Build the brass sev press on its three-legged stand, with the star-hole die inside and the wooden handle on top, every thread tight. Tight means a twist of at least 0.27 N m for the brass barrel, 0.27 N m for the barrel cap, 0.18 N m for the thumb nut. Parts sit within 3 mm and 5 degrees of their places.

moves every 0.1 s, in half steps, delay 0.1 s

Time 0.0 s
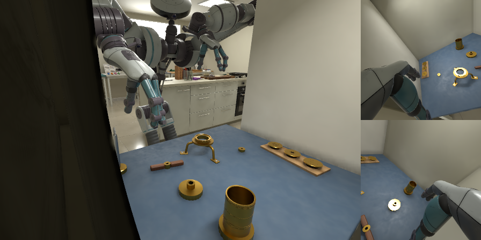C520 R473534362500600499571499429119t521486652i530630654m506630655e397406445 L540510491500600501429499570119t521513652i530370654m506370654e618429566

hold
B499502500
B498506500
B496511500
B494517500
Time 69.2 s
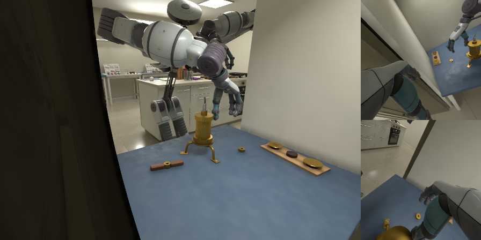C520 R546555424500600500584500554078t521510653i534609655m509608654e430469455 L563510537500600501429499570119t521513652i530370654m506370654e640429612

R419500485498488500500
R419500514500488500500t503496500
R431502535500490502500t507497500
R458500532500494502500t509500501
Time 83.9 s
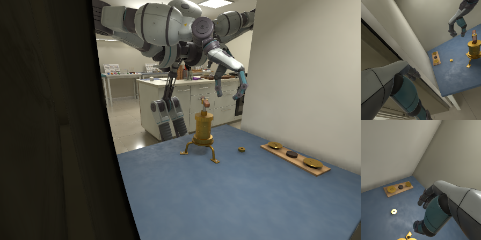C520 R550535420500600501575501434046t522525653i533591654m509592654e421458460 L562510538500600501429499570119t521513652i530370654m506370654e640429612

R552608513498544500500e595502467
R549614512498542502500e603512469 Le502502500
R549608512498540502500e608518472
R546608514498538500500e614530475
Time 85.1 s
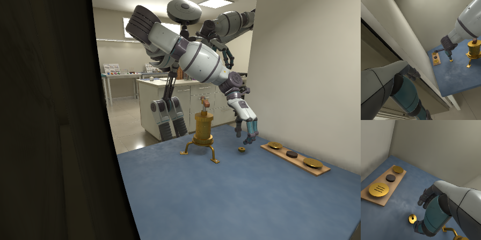C520 R570581425500600500526500403046t522525653i533591654m509592654e462468450 L562510537500600501429499570119t521513652i530370654m506370654e640429612

hold
R504512501t500501500
R506524501t500504500i500498500m500498500
R508540502t500501500i500499500
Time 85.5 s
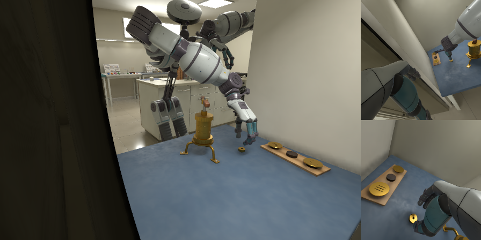C520 R571583426500600500526500403045t522526653i533591654m509591654e464469450 L562510538500600501429499570119t521513652i530370654m506370654e640429612

R508548502t500502500
R504548501t500499500
R500536500e525510499
R500526500e524496501
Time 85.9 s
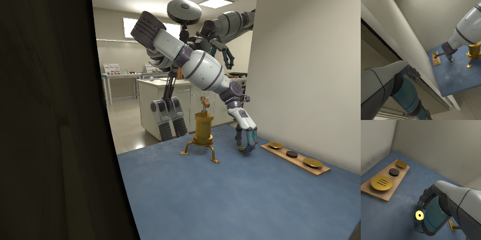C520 R571593426500600500526500403043t522527653i533590654m509590654e469473450 L562510537500600501429499570119t521513652i530370654m506370654e640429612

R500520502500500500500e520492502
R500510500
hold
hold
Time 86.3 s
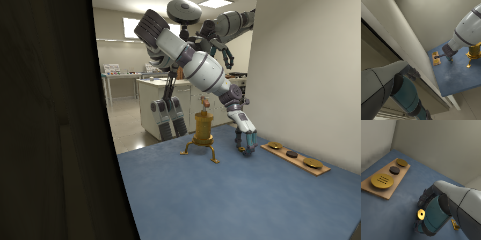C520 R572594426500600500526500403043t522526653i533590654m509590654e471472450 L562510538500600501429499570119t521513652i530370654m506370654e640429612

hold
R498504500t500501500i501499500m500499500
R498498500t500504500i500496500m500495500
R500498500t500508500i500492500m500492500
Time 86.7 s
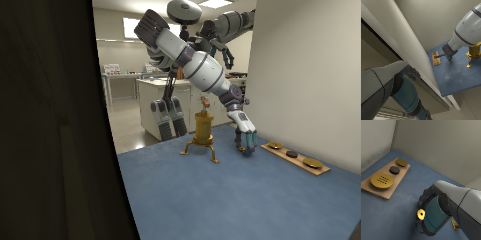C520 R571594426500600500526500403041t522527653i534589654m509588654e471472450 L562510538500600501429499570119t521513652i530370654m506370654e640429612

Rt500510500i500490500m500490500
Rt500510500i500489500m500489500
R500498500t500509500i500496500m500495500
Rt499497500i500496500m500501499
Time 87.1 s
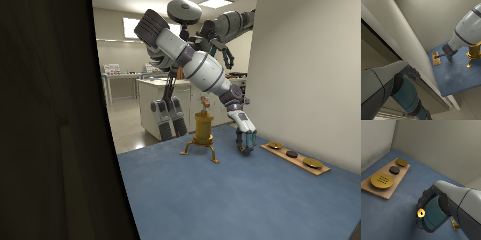C520 R572594426500600500526500403022t522535654i534577654m510579656e471471450 L562510538500600501429499570119t521513652i530370654m506370654e640429612

Rt500502499i500499500m499496498
R500500500t500509497i499496499m499492497
Rt501517496i499494498m499490497
Rt501518495i499494498m500490497
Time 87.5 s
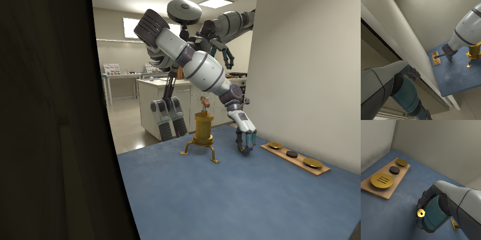C520 R572594426500600500526500403020t522536653i533575654m509579655e471471450 L562510537500600501429499570119t521513652i530370654m506370654e640429612

Ri499494498
R500498500t500513497i499496499m500490497 L498502498t500499500i500501500m500502500
R500484500t500510498m499491497 L494510489502508500500t500495501i500505501m500505500
R498468500 L487518475504516501500t500492501i500508501m500508500
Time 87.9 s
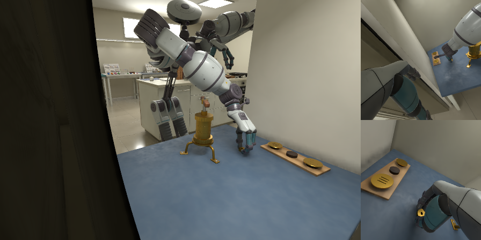C520 R572593426500600500526500403020t522536653i533575654m509579655e470471450 L562511537500600501430499572119t522512652i530373654m506372654e640430611

R492444498500492500500t500511497 L477530456508528502500t500490501i500509501m500510500
R484428499500482500500 L468542440510538502500t500490500i500510500m500511500
R474410499500472500500t500513497 L457556421512548502500t500490500i500510500m500511500e496550432
R464402498502462500500t500514496m500491496 L452564408511558504500t500490500i500510500m500511500e498558432
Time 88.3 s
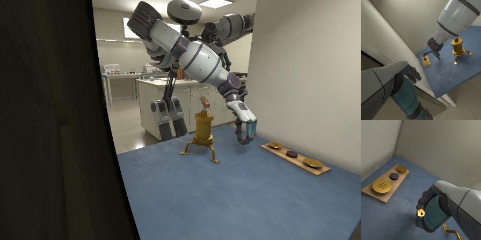C520 R569578426500600499538500407020t522536653i533575654m509579655e460462451 L555519525500600509451492587092t522499653i530386655m506385654e640438600

R460398496502458500500t500516495i499495498m500490496 L454562400501562506500t500489500i500510500m500511500e502568443
R462398496502456500500t500517495i499494498m500489496 L463554402487558505500t500489500i500510500m500511500
R463398500502456500500 L482536421467548503500t500489500i500510500m500511500
R463396500502458500500 L501516439449536501500t500490500i500510500m500511500
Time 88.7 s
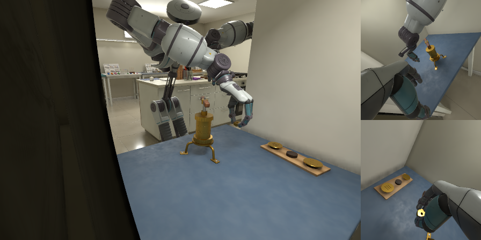C520 R560557425500600500565500424019t522537653i533574654m510579655e438453456 L547530504501600503491497600066t522485653i530399655m506399655e641452591

R463394500502458500500e410482530 L512502453437526497500t500491500i500511500m500510500
R463396500502456500500 L517498461433522496500t500492500i500505500m500505500
R458408497502454500500 L515498460436518495500t500498500i500504500m500503500
R457416493502450500500 L515500460438516493500t500498500e530624543
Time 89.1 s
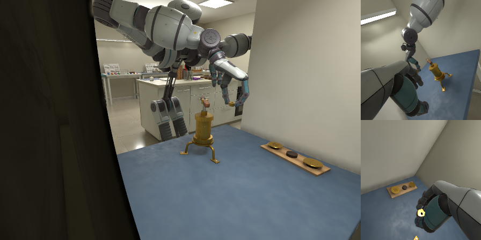C520 R552535425500600499585500448019t522537653i533574654m510579655e421451462 L550530493501591459508541591047t522476653i530408655m506408654e649472600

R453436492502446500500 L515502458441516490500i500504500
R452454496502444500500 L515502460441514488500t499500500i500501500
R452470496502444500500 L513506460440510491500t500499500
R452482496504446501500 L509508459441504498500e486666530
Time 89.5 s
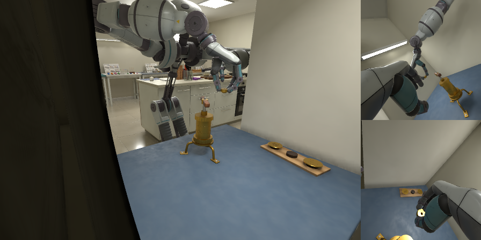C520 R542524424500600498599499485019t522537653i533574654m510579655e410458465 L553529482502567426521572566045t521476653i530410655m506409654e652500607

R452494496504446501500 L500510461445494509500e469656510
R448500495502444500500 L485512464454484525500t500499500e448656487
R446500495502442502500 L472514468463480541500e428662473
R446502495502442502500 L465514474472476553500e414656463
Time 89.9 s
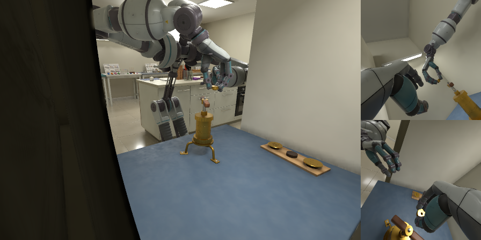C520 R531523424501600498597500526019t522537653i533574654m510579655e407464466 L550530474501540409503591540044t521475653i530410655m506409654e642531605

R456504497503448503500 L463514480479476559500e404642459
R474514497503468503500 L463512484485476562500e396628460
R488522498502486502500 L462514486487478563500e388618460
R496514499 L462512486489478563500e381606463
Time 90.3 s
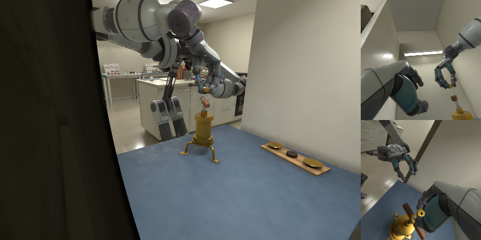C520 R525526423501600499587500550019t522537653i533574654m510579655e408465464 L543532470501531405457586528044t521475653i530410655m506409654e622558597

L460512485489478563500e376596466
L460510485489480563500e372584467
L462512486491480563500e384562461
L462512486491482563500e385552463
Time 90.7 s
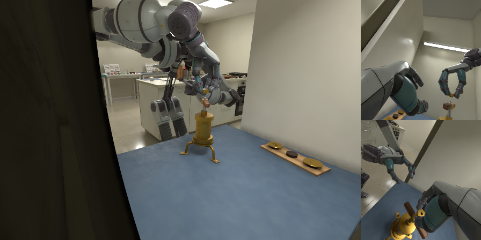C520 R524526423500600499587500550019t522537653i533574654m510579655e409465464 L534535467501525403420558514044t521475653i530410655m506409654e597575590

Ri500495499m499488495 L463510484491482563500e378550470
L462514486490484565500e395530464
L463512480491486561500e434496447
L471512465494488550500e465470435
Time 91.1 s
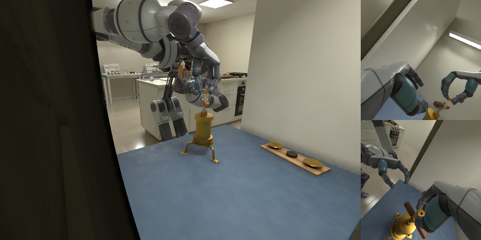C520 R524526423500600499587500550019t522537653i534574654m510579655e409465464 L526537463501519402401517502044t521474653i530410655m506409654e577580582

L479512453496492536500e485460436
L491510455498496518500e505456446
L499506467e518462461
L501500484502500500500e513476478
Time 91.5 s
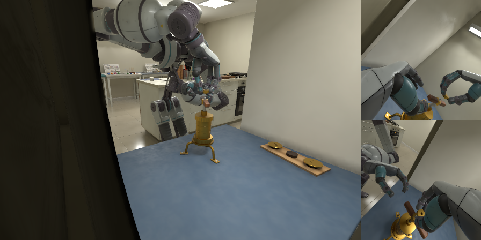C520 R524526423500600499587500550019t522537653i534574654m510579655e409465464 L524539454502516401400500498044t521474653i530410655m506409654e577572571

Le506492493
L500498502
hold
R500502500 L501502496t500498500i500504500m500502500
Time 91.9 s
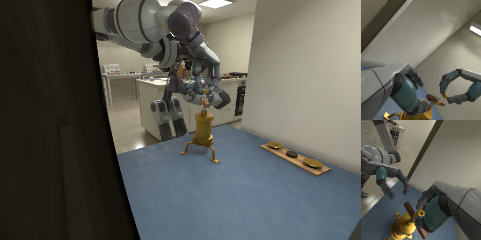C520 R524526423500600499587500550019t522537653i534574654m510579655e409465464 L524539454502517401400500498044t521474653i530410655m506409654e578571570

R500510502 L502504482500502500500t500495500i500506500m500505500
R500518502 L502506470m500505500
R500520502 L502506462500502500500t500499500i500502500m500501500
R500518500t501515496i499496498 L500506459502504500500t500495499i500504499m500501500e500484482
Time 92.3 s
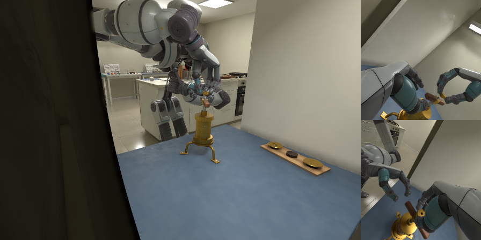C520 R524529423500600499587500550019t522537653i534574654m510579655e409465464 L524540448501517401400500499035t522470653i530415655m506414654e576570568

R500516500t500511497i499498499m499490496 L501506457t500499500i500500499m500502500e514468472
R500512500 L502506460500502500500t500498500i500502500m500501500e519460467
L501506465500502500500t500495499i500503499m500502499e511472476
R500504500 L501504474t499500500i500499500m500501500e502486488
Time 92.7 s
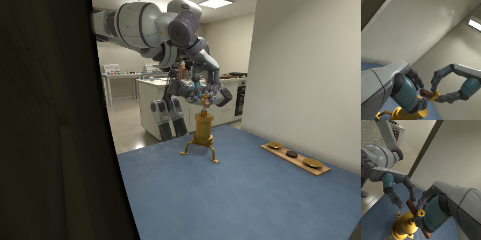C520 R524531423500600499587500550020t522536653i533574654m509578655e409466464 L524542439500517401400500500030t522467653i530418654m506415654e579564563

Rt501514496i499497499 L501502486502502500500t500501500
Rt501516496i499496499m499489496 Li500497501
Rt501517496
hold
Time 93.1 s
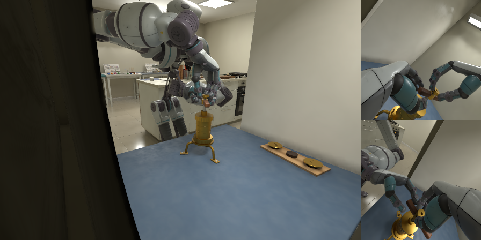C520 R524531423500600499587500550019t522536653i533574654m509578655e409466464 L524542438499518402400500501032t521468653i530416655m506416654e578563562

R500504500500510500500t501515496 Lt500498500i500502500m500502500
R500504500500540500500t500515496 L500500498t500499500i500501500m500501500
R500504500500568500500 Lt500495499i500504499m500501499
R500504500500578500500t500514496i500497499m500490496 Lt500498500i500503500m500502500
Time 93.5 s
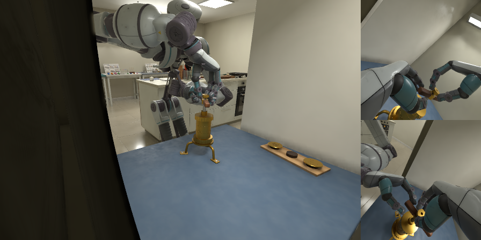C520 R524531423499600500598501518019t522536653i533574654m509578655e403468467 L524542438499518402400500501027t522465653i530419654m506417654e579563562

R502504500500576498500e450536526 Li500502500m500501500
R502504498500574498500 Lt500495499i500504499m500502500
R502504498500572500500t500513496 Lt500500501i500501500m500501500
R502504500498570500500 Lt500499500i500502500
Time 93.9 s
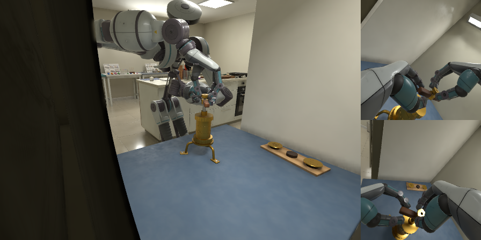C520 R525531423500600501596501472019t522536653i534574654m509578655e395473471 L524542438499518402400500501022t522463652i530422654m506419654e579563562

R502504500498570500500 Lt500503501i500498501
R502504500498564500500 Lt500501500
R502502500498540500500
hold
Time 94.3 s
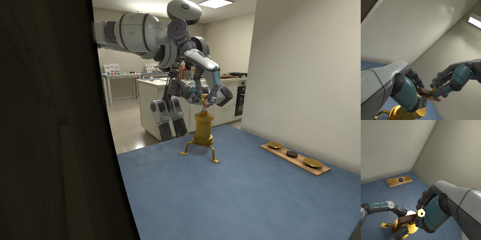C520 R525531423500600500575500434020t522536653i534574654m509578655e394473472 L524542438499518402400500501025t522465653i530420655m506419654e578563562

hold
R500504500500500500500
hold
Rt500510498i499499500m500493498
R501502494t500503500i500499500m500498500
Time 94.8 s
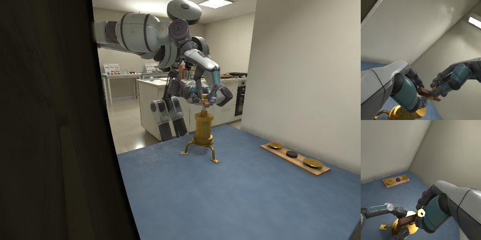C520 R525531423500600500575499434020t522536653i534574654m509578655e394473472 L524542438499518402400500501025t522465653i530420655m506419654e578563562

R508502490t500499500i500501500m500501500
R526502495502498500500
R548500496500494500500t500501499i500502500m500502500e544464477
R567500482500494500500t500503499i500502500m500502500e564452469
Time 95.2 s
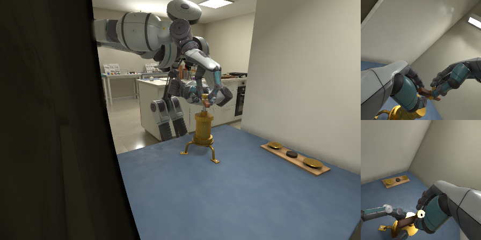C520 R528531423500600500576500435027t521529654i534575654m509579655e399469469 L524542438499518402400500501025t522465653i530420655m506419654e578563562

R565500463500494500500t500505499i500504500m500504500
R518502436500494500500t497501499i500510501m500508500
R465500433498492500500t499493500i500513501m500510500
R441500481498492498500t499492500i500512500m500509499
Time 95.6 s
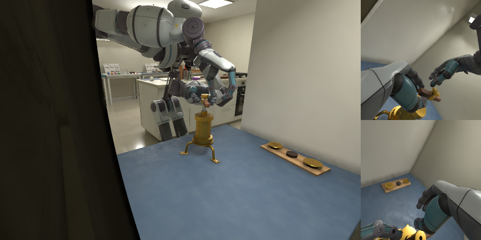C520 R537532414499600500579501439033t522530653i534582654m509585655e406464466 L525542437499518402400500501025t522465653i530420655m506419654e579563562

R448498534500494498500i500507500m500505500
R475498552500494500500
R502498549500494500500t503496501
R525500536500494500500t505498501i500501500
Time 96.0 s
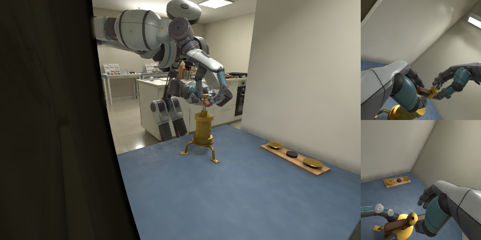C520 R527532418500600500582500443048t517523653i534591655m509592655e397470470 L523542437499518402400500501025t522465653i530420655m506419654e578563562

R540502523500494500500t506500501
R557502502500494500500t506504500
R559500480500494500500t504508500e561458472
R522500445500494500500t501510499e536482483
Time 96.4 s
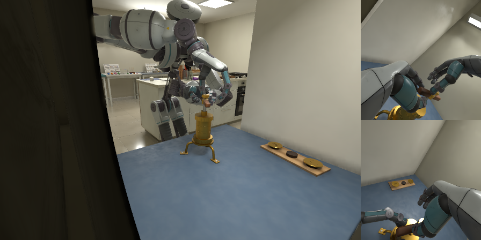C520 R536531422500600500585500447054t524518654i534592655m509592655e406463466 L524542438499518402400500501025t522465653i530420655m506419654e578563562

R475502433502494500500t499506499e496512499
R446500474500494498500t497501500
R443498527498492498500t497498500
R465500550500492500500
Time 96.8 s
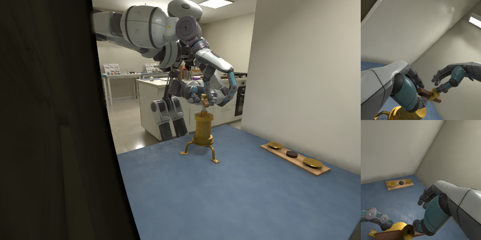C520 R531532413500600500587500451041t521530652i534592655m509592655e400469468 L525542437499518402400500501025t522465653i530420655m506419654e579563562

R494500550500494500500t502492501
R520500541500494502500t505494501
R539500529500494502500t506498501
R559500510502494500500t506502500
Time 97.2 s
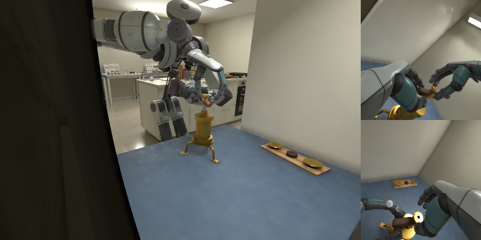C520 R530532422500600500590500456054t519518653i534592655m509592655e399469469 L524542438499518402400500501025t522465653i530420655m506419654e578563562

R564500489502494500500t505507500
R529500449500494500500t501509499
R482502431500494500500t499506500
R447500468500494498500t498502500
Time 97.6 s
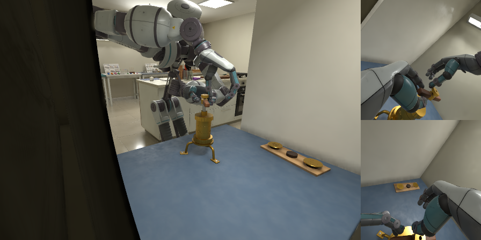C520 R538532417499600500592501460047t525524653i534592655m509592655e407463465 L525542438499518402400500501025t521465653i530420655m506419654e579563562

R441500520500494498500t497500500
R459500547498492498500t498496500
R487500550500492500500t502492501
R515498544500494502500t506493501
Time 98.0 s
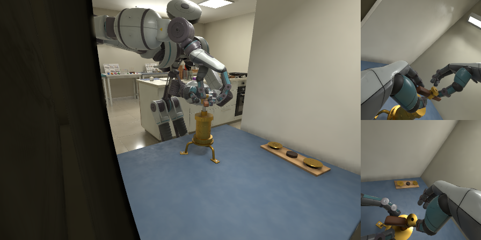C520 R528532419501600500594499465046t516526653i534592655m509592655e398470470 L524542437499518402400500501025t521465653i530420655m506419654e578563562

R536500532500496502500t507498501e519490490
R557502518500494500500t507502500
R562502495502494500500t505506500
R533496452500494500500t501508500
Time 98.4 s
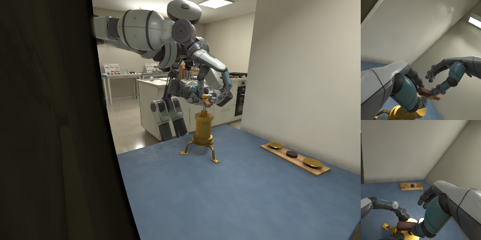C520 R536532424500600500595500469053t524519654i534592655m509592655e406465466 L524542438499518402400500501025t521465653i530420655m506419654e579563562

R490500430500494500500t499505500
R455502464500494498500t497502500
R440502512500492498500t496499500
R453500539
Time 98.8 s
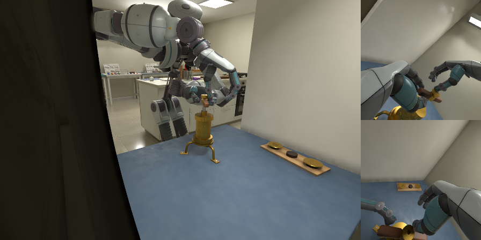C520 R534532415500600500596500473041t521531653i534592655m509592655e403467467 L525542437499518402400500501025t521465653i530420655m506419654e579563562

R476500546500494500500t502491501
R495500532t506492501
Rt507497500
R505500503t505500500
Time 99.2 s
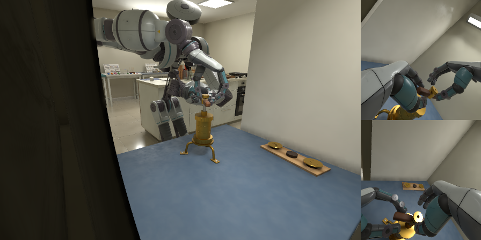C520 R528532422501600500597499477051t520521654i534592655m509592655e398471469 L524542438499518402400500501025t521465653i530420655m506419654e578563562

R502500500t503502500
R502500502
R511500515500498500500t502505500
R527500526500494500500t501505499
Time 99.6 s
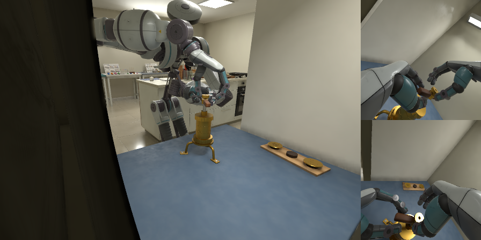C520 R529532422500600500597500477052t522519654i534592655m509592655e399470469 L524542437499518402400500501025t521465653i530420655m506419654e578563562

R553500521500492500500t501506499
R563500501500494500500t500507499
R538502455500494500500t498506500e546480477
R497502428500494500500t498502500
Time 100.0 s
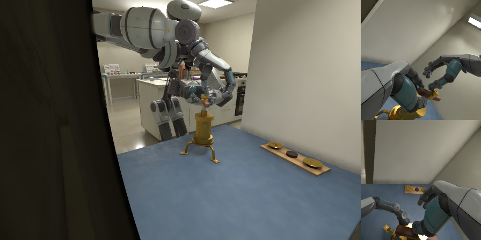C520 R539532425500600500598500482047t524525653i534592655m509592655e408464465 L524542438499518402400500501025t521465653i530420655m506419654e578563562

R456502456500494498500t498499500
R440500506500494498500t499498500
R449498536498494500500t499497501
R474500546500494500500t503493501
